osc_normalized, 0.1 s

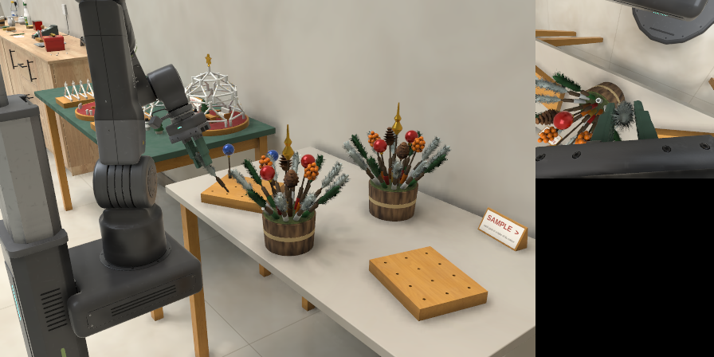R 300 88 250, 20 -35 -92, -33 86 -40, 25. Base. Camera -312 -1103 756, 52 76 -39, 82 -57 -3

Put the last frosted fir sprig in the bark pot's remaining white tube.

[0.027, -0.132, -0.013, -0.041, -0.034, 0.067, 0.58, 0.000, 0.000, 0.000]
